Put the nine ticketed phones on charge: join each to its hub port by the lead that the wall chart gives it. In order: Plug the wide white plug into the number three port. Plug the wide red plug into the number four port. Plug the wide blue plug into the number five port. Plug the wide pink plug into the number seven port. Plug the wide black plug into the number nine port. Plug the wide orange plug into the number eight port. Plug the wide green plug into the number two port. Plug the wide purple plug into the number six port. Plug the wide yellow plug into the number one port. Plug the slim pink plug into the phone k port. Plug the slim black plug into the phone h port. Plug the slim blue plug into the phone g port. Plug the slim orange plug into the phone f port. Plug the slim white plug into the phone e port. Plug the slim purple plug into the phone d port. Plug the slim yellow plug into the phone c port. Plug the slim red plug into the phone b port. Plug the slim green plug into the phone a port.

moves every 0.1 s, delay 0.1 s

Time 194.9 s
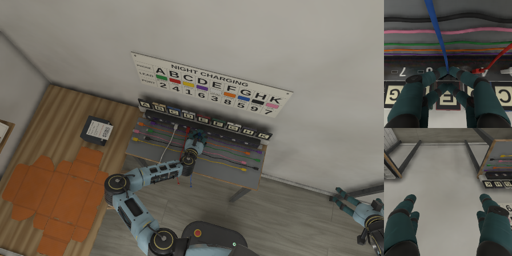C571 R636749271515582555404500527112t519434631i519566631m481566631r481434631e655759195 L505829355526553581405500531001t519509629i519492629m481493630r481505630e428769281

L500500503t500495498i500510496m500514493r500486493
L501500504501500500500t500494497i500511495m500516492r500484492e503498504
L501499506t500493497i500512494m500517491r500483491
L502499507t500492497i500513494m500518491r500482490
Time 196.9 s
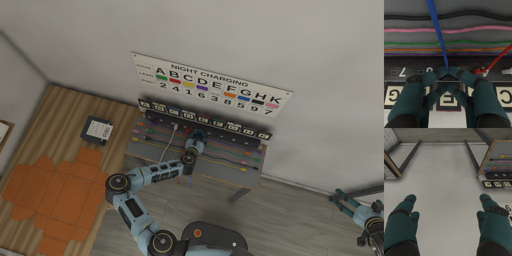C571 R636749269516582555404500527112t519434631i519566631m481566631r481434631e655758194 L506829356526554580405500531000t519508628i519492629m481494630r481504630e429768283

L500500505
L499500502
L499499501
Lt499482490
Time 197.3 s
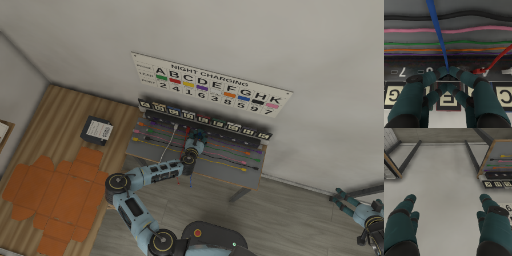C571 R636749270516582555404500527112t519434631i519566631m481566631r481434631e655758194 L506829355526554580405500531000t519508628i519492629m481494630r481504630e429768282

L500499501t500488494i500521488m500523485r500477484
Lt500502500i500503498m500503496r500499496
Lt500511502i500489502m500487500r500515500
Lt499513503i500486503m500486501r500516501
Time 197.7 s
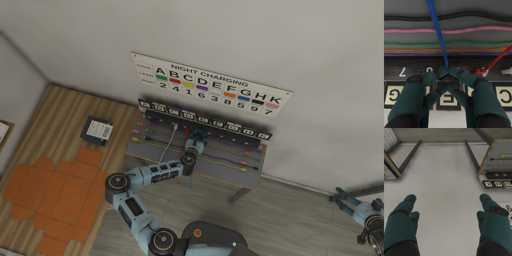C571 R636749271515582555404500527112t519434631i519566631m481566631r481434631e655758194 L506829355526553581405500531000t519508629i519492629m481494630r481504630e428768282

Lt499514503i500484503m500487502
Lt500507501i500487502
Lt500501500i500496500
Li500501500
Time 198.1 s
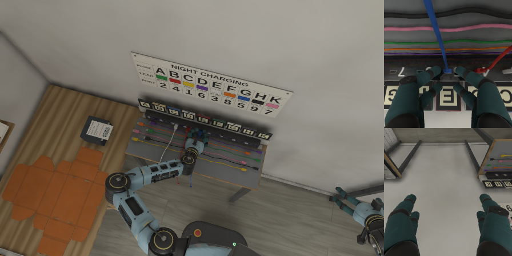C571 R636749271515582555404500527112t519434631i519566631m481566631r481434631e655759195 L506829356526553581405499531026t518521631i519479631m481482631r481518631e428768282

hold
Li500503500
hold
hold
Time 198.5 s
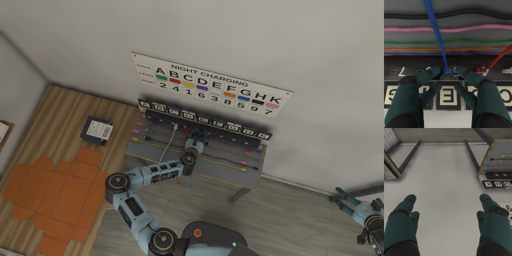C571 R636749271515582555404500527112t519434631i519566631m481566631r481434631e655759195 L506829356526553581405499531026t518521631i519479631m481480631r481520631e428768282

hold
L498496496
L497492493
L495485488500499500500
L491479484499498500500
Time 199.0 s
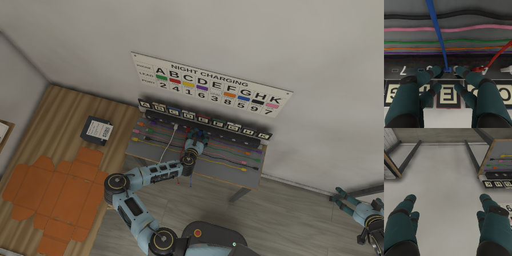C571 R636749271515582555404500527112t519434631i519566631m481566631r481434631e655759195 L505828355526553581405499531025t518521631i519479631m481480631r481520631e428768281

L485474481497494500500
L478473481494490501500t500495500i500505500m500505500r500495500
L472474484492485501500
L467477487490481501500t500495500i500506500m500505500r500495500
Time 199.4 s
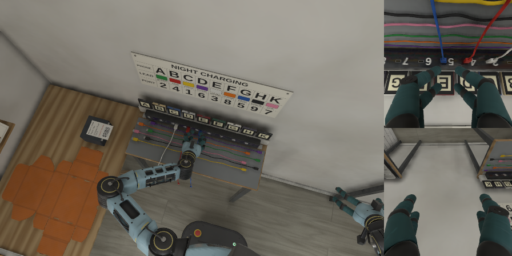C571 R636749271515582555404500527112t519434631i519566631m481566631r481434631e655759195 L500820349520556580403500524022t518519631i519481631m481481631r481518631e423764278

L465482492490479501500t500495500i500506500m500505500r500495500
L465487496491477500500t500495500i500506500m500505500r500495500
L466493501492476499500t500495500i500505500m500505500r500495500
L467497505494475498500t500497499i500505498m500505498r500496498
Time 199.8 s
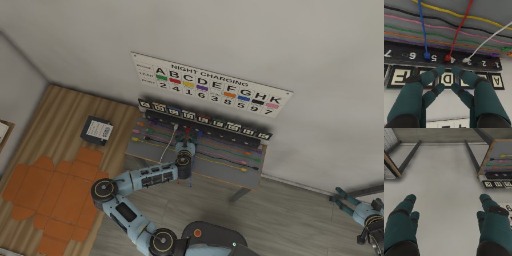C571 R636749271515582555404500527112t519434631i519566631m481566631r481434631e655759195 L489815347502564577400501502009t518513631i519488631m481487631r481513631e420760275

L468499507494474497500t500490496i500516493m500515493r500485493
L468500508495474497500t500496499i500506498m500506498r500494498
L468500508495474497500t500492497i500513495m500512495r500488495e505497507
L468500508495475497500t500493497i500511495m500511495r500489495
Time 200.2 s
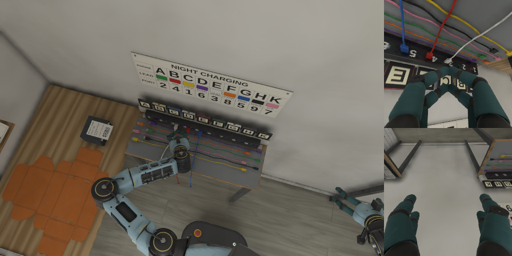C571 R636749271515582555404500527112t519434631i519566631m481566631r481434631e655759195 L479815349484569570403504474000t518508630i519495629m481494629r481507629e421760276

L468500508495475497500t500502501i500496502m500497502r500503502
L469500508495475497500i500494502m500496502r500504502
L469500509495475497500t500503501m500496502r500504502
L468500509495475497500
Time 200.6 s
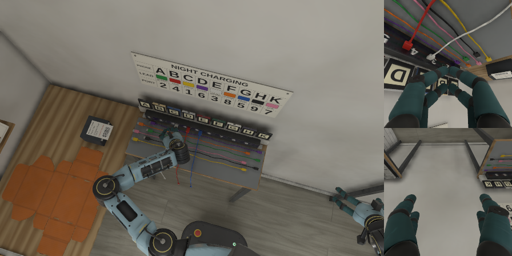C571 R636749271516582555404500527112t519434631i519566631m481566631r481434631e655759195 L470815351470573561412505452000t518509630i519493630m481492630r481508630e422759278

L468501509495475497500t500500501i500499500
L468501508495475497500
L468500508495475497500t500499500
L469500508495475497500
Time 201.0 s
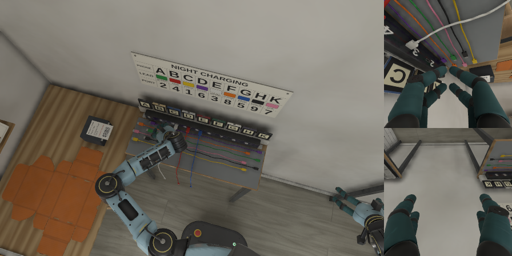C571 R636749271516582555404500527112t519434631i519566631m481566631r481434631e655759195 L459816354458578547429504430003t518510631i519490631m481490631r481510631e424759280

L468500509496475497500
L468501509496475497500
L466505509496478497500
L463511510496481497500
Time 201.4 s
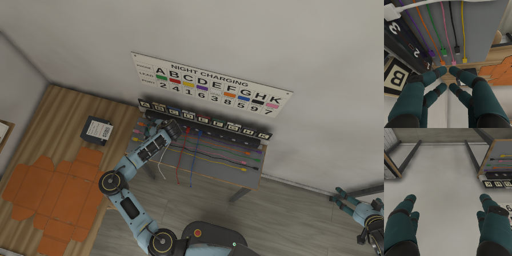C571 R636749271516582555404500527112t519434631i519566631m481566631r481434631e655759195 L449816357450581530451502413003t518509631i519490631m481490631r481510631e427760283

L460519510498486498500
L459525510499491499500
L465525509e502504500
L473521507
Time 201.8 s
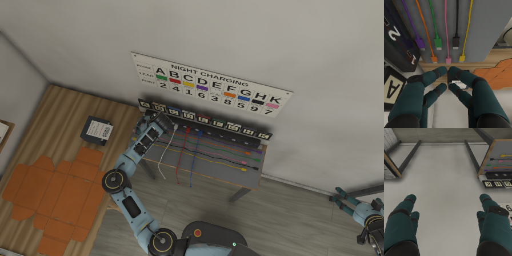C571 R636749271515582555404500527112t519434631i519566631m481566631r481434631e655759195 L435823361448584517469499405003t518509631i519490631m481490631r481510631e429762285

L483513504
hold
hold
hold
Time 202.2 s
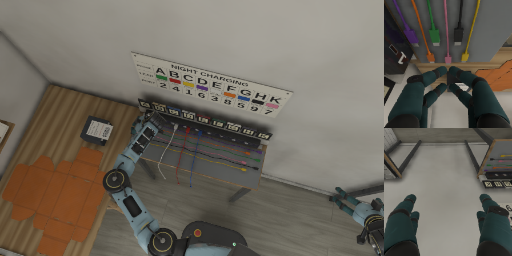C571 R636749271515582555404500527112t519434631i519566631m481566631r481434631e655759195 L430827363448584517469500405003t518509631i519490631m481490631r481510631e430762285

hold
hold
L500503499
L500508499
L500515498500499500500
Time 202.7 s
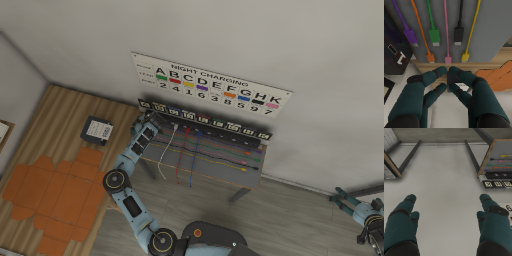C571 R636749271516582555404500527112t519434631i519566631m481566631r481434631e655759195 L430827363448584517469500405003t518509631i519490631m481490631r481510631e430763285

L500521498
L500522499
L499520499
L496514500501499500500
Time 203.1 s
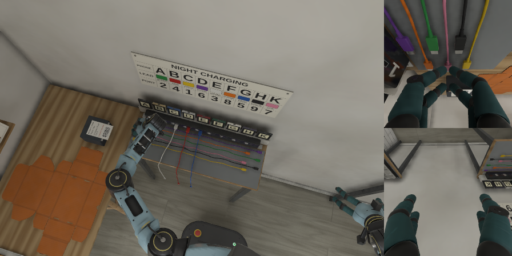C571 R636749271516582555404500527112t519434631i519566631m481566631r481434631e655759195 L430834362448584516470499405003t518509631i519490631m481490631r481510631e431765285

L491509502
L484504504501499501500
L477502506501499502500
L475501507501499502500
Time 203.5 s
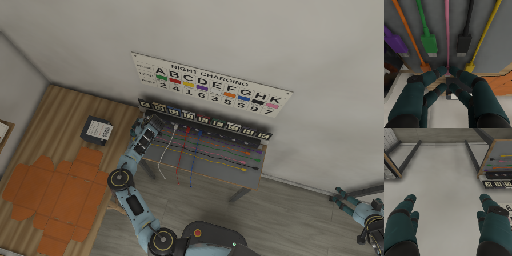C571 R636749271515582555404500527112t519434631i519566631m481566631r481434631e655759195 L427837363447583516471500404003t518509631i519490631m481490631r481510631e432766286

L476500506501498502500
L482500504
L488499502
L493499501
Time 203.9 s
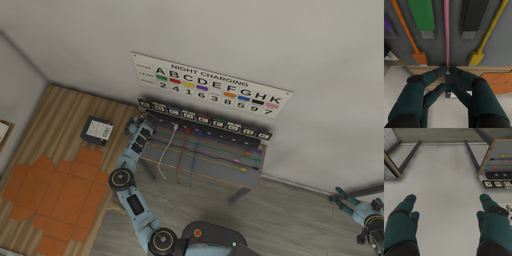C571 R636749271515582555404500527112t519434631i519566631m481566631r481434631e655759195 L420837366445582516472500404003t518509631i519491631m481490631r481510631e433767286

Lt500507500i500494500m500494500r500506500
Lt500513500i500488500m500488500r500512500
Lr500511500
Lt500507500
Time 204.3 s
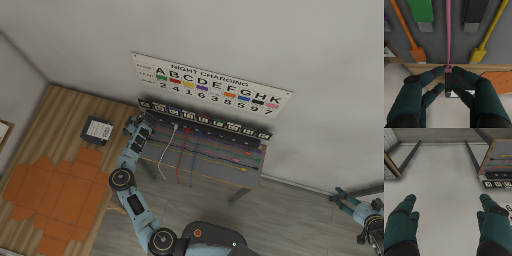C571 R636749271515582555404500527112t519434631i519566631m481566631r481434631e655759195 L418837366445582516473500404012t518515631i519486631m481486631r481514631e433767286

hold
hold
hold
hold
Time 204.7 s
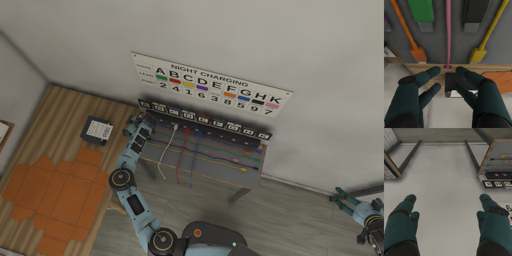C571 R636749271516582555404500527112t519434631i519566631m481566631r481434631e655759195 L418837366445582516473500404027t518521631i519479631m481479631r481521631e433767286

hold
hold
hold
hold
L500500499501501502500
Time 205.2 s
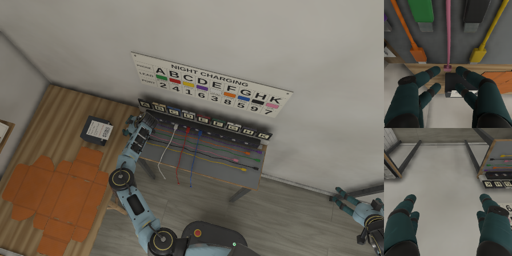C571 R636749271516582555404500527112t519434631i519566631m481566631r481434631e655759195 L418837366445582516473500404027t518521631i519479631m481478631r481522631e433767286

L499502499501501505500
L498503500502502508500
L497505500503503510500
L497505500503503511500
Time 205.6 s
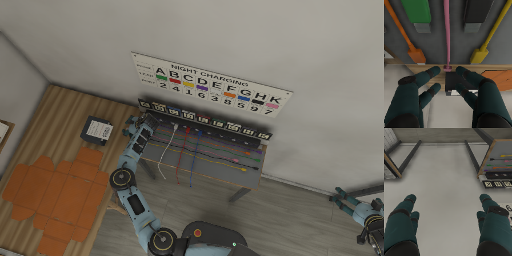C571 R636749271516582555404500527112t519434631i519566631m481566631r481434631e655759195 L418838366441579518471500404027t518521631i519479631m481478631r481522631e434768286

L498505500503502510500
L498503500502501508500
L499502500502501505500
hold
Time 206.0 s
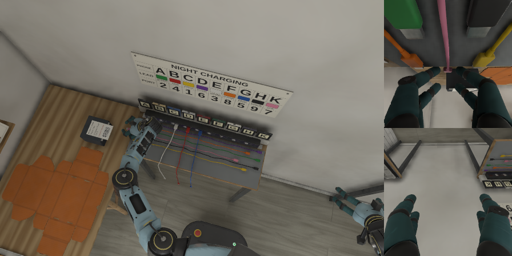C571 R636749271516582555404500527112t519434631i519566631m481566631r481434631e655759195 L417839367434572521469500405027t518521631i519479631m481478631r481522631e435769287

L500500499
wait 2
Li500499501
Lt500495500i500504500m500505500r500495500
hold
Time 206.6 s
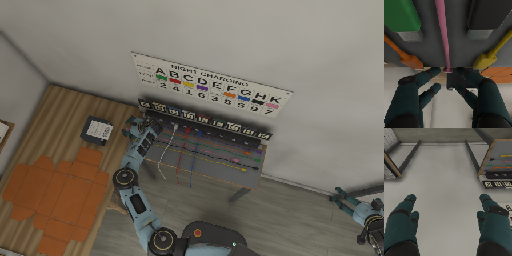C571 R636749271515582555404500527112t519434631i519566631m481566631r481434631e655759195 L417840367433570522469500405027t518521631i519479631m481478631r481522631e435770287

Lt500495500i500505500m500505500r500495500
Lt500495500i500505500m500505500r500495500
Lt500495500i500505500m500505500r500495500
Lt500495500i500505500m500505500r500495500
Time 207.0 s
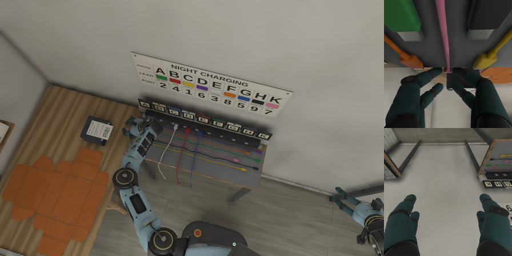C571 R636749271516582555404500527112t519434631i519566631m481566631r481434631e655759195 L417840367433570522469500405017t518516631i519483631m481484631r481516631e435770287

Lt501500500i500501500m500505500r500495500
Lt500501500m500505500r500495500
Li500500499m500505500r500495500
Lm500505500r500495500
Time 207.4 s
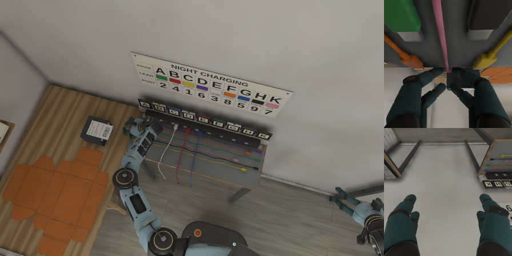C571 R636749271516582555404500527112t519434631i519566631m481566631r481434631e655759195 L417840367433570522469500405015t519514631i519484632m481489631r481511631e435770287

Lm500505500r500495500
Lt500495498i500507498m500506497r500494497
Lt500488495i500517493m500515492r500486492
Lt500487495i500519493m500516491r500484491
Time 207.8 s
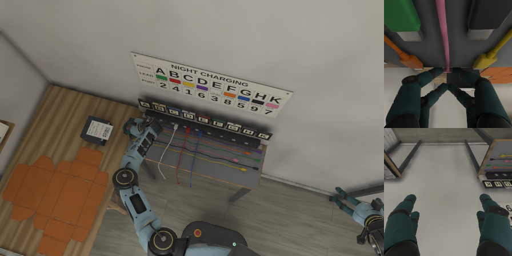C571 R636749271516582555404500527112t519434631i519566631m481566631r481434631e655759195 L417840367433570522469500405014t519514631i519484631m481493631r481507631e435770287

hold
Li500518493
Li500518492
hold
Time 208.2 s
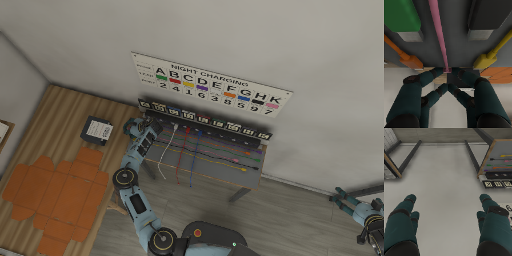C571 R636749271516582555404500527112t519434631i519566631m481566631r481434631e655759195 L417840367433570522469500405011t519512630i519485631m481495630r481505630e435770287

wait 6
L499495499
L499490499
L498481499500501500500
L497472500500503500500
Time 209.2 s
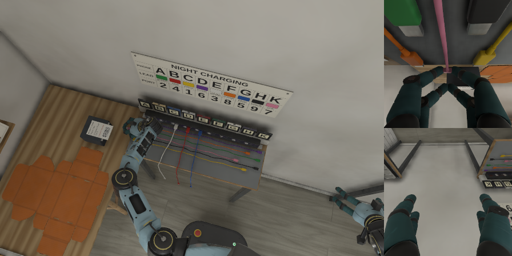C571 R636749271516582555404500527112t519434631i519566631m481566631r481434631e655759195 L417838367433571522469500405011t519512630i519485631m481495630r481505630e435769287

L494460500500507500500e480479491
L494449501500511500500
L493442501500515501500t500487495i500522490m500518490r500482490
L493437500500519501500t500485493i500526487m500522487r500478487
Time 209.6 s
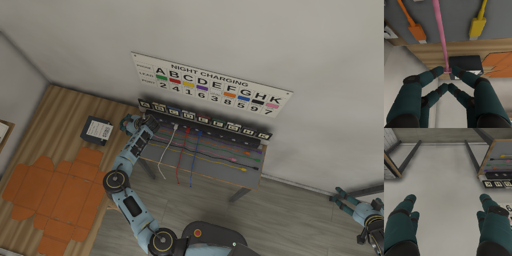C571 R636749271515582555404500527112t519434631i519566631m481566631r481434631e655759195 L415825368435571528461500408011t519512630i519486631m481495630r481505630e429763284

L494434500501522501500t500483492i500529484m500525484r500475484
L494433501501524501500t500480490i500531481m500528481r500473481
L495432501501525501500t500478488i500534478m500530478r500470478
L496431501501525501500t500477488i500535477m500531477r500469477
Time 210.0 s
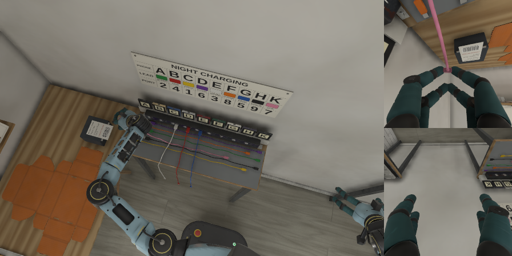C571 R636749271515582555404500527112t519434631i519566631m481566631r481434631e655759195 L414805368443570543440500420010t519512630i519486631m481495630r481505630e419756275

L497431501501525502500
L498431501502525502500
L500431502503525501500
L502430502503525501500
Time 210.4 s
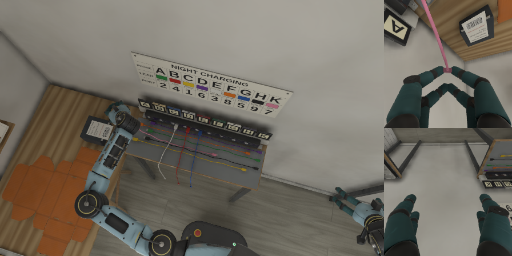C571 R636749271515582555404500527112t519434631i519566631m481566631r481434631e655759195 L413783369456569558420500439009t519512630i519486630m481495630r481505630e413750266

L503430503504525501500
L505430502504525501500
L506430503504525501500t500480490i500532480m500528480r500472480
L508430502504525501500t500482491i500530483m500526483r500475483
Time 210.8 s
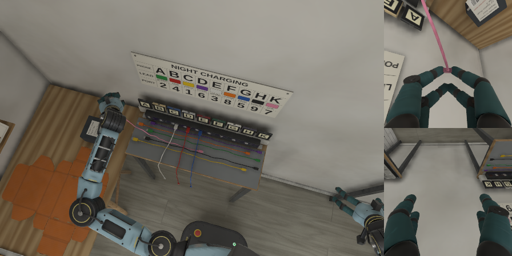C571 R636749271516582555404500527112t519434631i519566631m481566631r481434631e655759195 L415761371473566570407501463009t519512630i519486630m481495630r481505630e411747262

L509430502505525501500t500484493i500526486m500523486r500478486
L511430502505525501500t500488495i500521490m500518490r500482490
L513430501505525501500t500490496i500518492m500514492r500486492e512486519
L516430500505525501500
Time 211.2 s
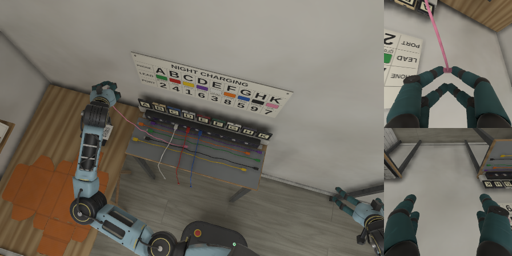C571 R636749271516582555404500527112t519434631i519566631m481566631r481434631e655759195 L418739372493563577401501490010t519512631i519486631m481495630r481505630e412745264

L519430498504524501500
L522432494503522501500t500488495i500520491m500516491r500484491
L526436488502519501500t500486494i500523489m500520489r500480489
L529441482501515501500t500483493i500527486m500523486r500477486
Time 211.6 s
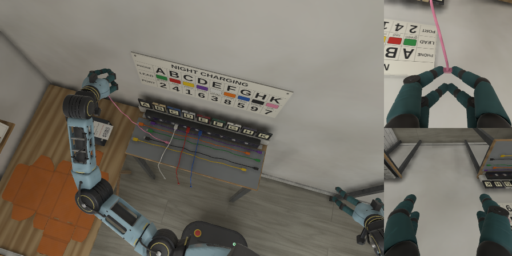C571 R636749271516582555404500527112t519434631i519566631m481566631r481434631e655759195 L424718372513560579401501516010t519512631i519486631m481495630r481505630e418739272

L533450475499510501500t500485493i500525487m500521487r500479487
L536459470497506501500t500484493i500527486m500523486r500477486
L540471466495503502500t500481491i500530483m500526483r500474483
L544482464495501502500t500479489i500533480m500529480r500471480e503490499
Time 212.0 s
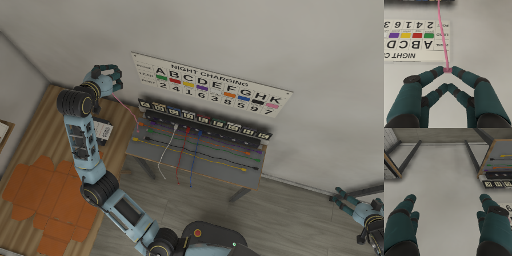C571 R636749271516582555404500527112t519434631i519566631m481566631r481434631e655759195 L435702364522561576404500527010t519512631i519486631m481495630r481505630e424731277

L549490463495500502500t500477488i500535477m500531477r500469477
L553497462495500501500
L556500461494500501500
L558501461494500501500
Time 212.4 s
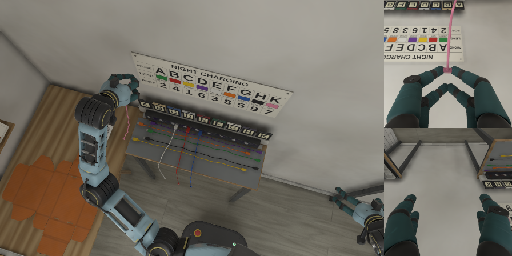C571 R636749271516582555404500527112t519434631i519566631m481566631r481434631e655759195 L450698353520565573404499527009t519512630i519486631m481495630r481505630e425728277

L560501461494500501500
L562501460494500501500e512487506
L563502460494500501500e513483504
L563502459495501501500e513477500
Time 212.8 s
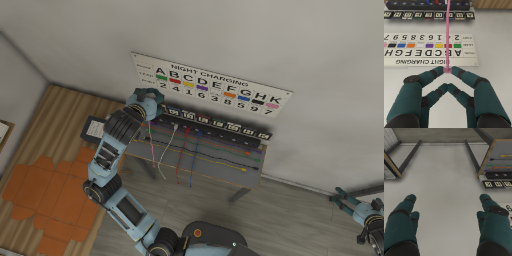C571 R636749271516582555404500527112t519434631i519566631m481566631r481434631e655759194 L467699342519569570404499527009t519512630i519486631m481495630r481505630e427726279

L562502459495501501500e514472496
L561501460494500501500e516467493
L560502461494500501500e518465491
L558502461494500501500e521465491
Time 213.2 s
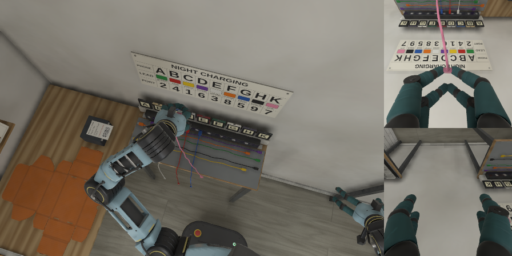C571 R636749271516582555404500527112t519434631i519566631m481566631r481434631e655759195 L489699328518573565404499527009t519512630i519486631m481495630r481505630e431718278

L554502462494500500500e522468491
L550503464494500500500e525472494
L545508467494500500500
L540515471494500501500
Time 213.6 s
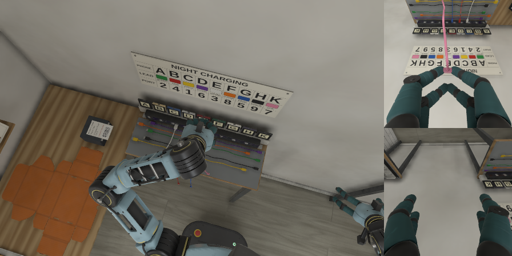C571 R636749271516582555404500527112t519434631i519566631m481566631r481434631e655759195 L506699317517577561404499527009t519512630i519486631m481495630r481505630e439707275

L535526476494500501500
L531538482494501501500
L526551488494501501500e505507511
L521561493494501501500e501512513
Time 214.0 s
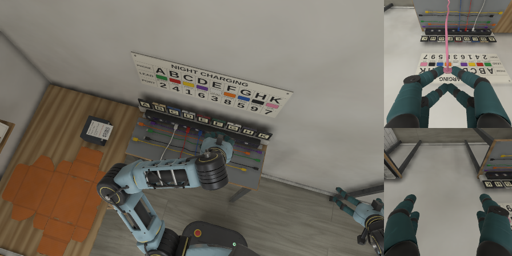C571 R636749271515582555404500527112t519434631i519566631m481566631r481434631e655759195 L518708309515581557404499527009t519512630i519486631m481495630r481505630e445704277

L516568497493500501500e497517514
L511572499494500501500e495520515
L507573502494500501500e493523514
L505573503e493524514
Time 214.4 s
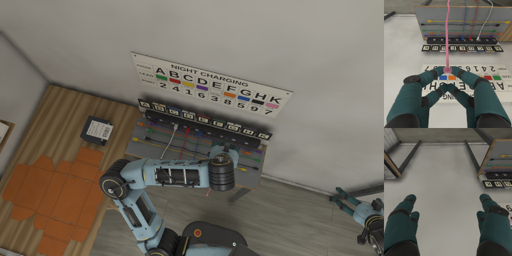C571 R636749271515582555404500527112t519434631i519566631m481566631r481434631e655759195 L524729309514584552404499527009t519512630i519486631m481495630r481505630e445709281

L503573506e493528515
L502573507e494530516
L502572509e495530515
L502572509500501499500e496528513
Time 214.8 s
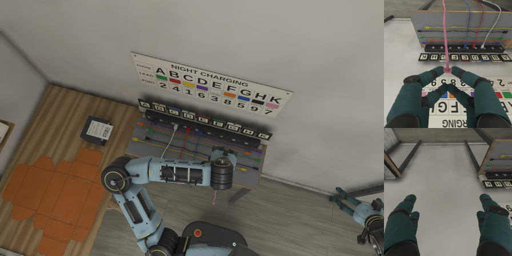C571 R636749271515582555404500527112t519434631i519566631m481566631r481434631e655759195 L525750311513586550404499527009t519512630i519486631m481495630r481505630e443717286

L502572509501501499500
L502572509
L502572509502500499500
L502572510
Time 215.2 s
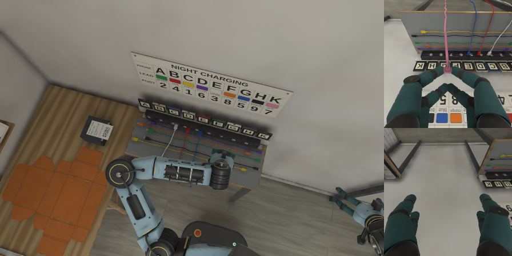C571 R636749271515582555404500527112t519434631i519566631m481566631r481434631e655759195 L527776315514586550404500527009t519512630i519487631m481495630r481505630e442726290

L502570511503500499500i500536476e508527512
L503568513504501499500
L504565517507501498500
L505561522510501497500
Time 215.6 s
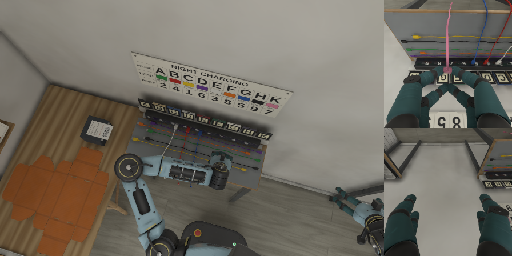C571 R636749271515582555404500527112t519434631i519566631m481566631r481434631e655759195 L528799319514584553404500527009t519512630i519487630m481495630r481505630e445735294

L506555528514500496500
L508550532518500495500
L509547535520500494500
L509543536521501493500e519534506
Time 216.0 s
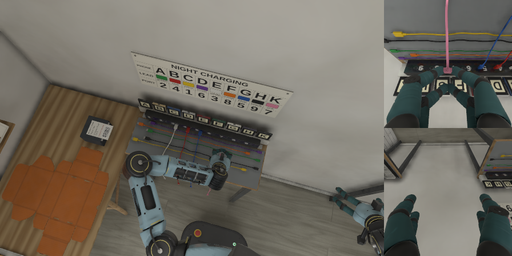C571 R636749271515582555404500527112t519434631i519566631m481566631r481434631e655759195 L530814327517576562404499527009t519512630i519487630m481495630r481505630e449745298

L508538533520501494500e520530505
L507532528518501495500e518528503
L505524521514501496500
L503516514510501497500
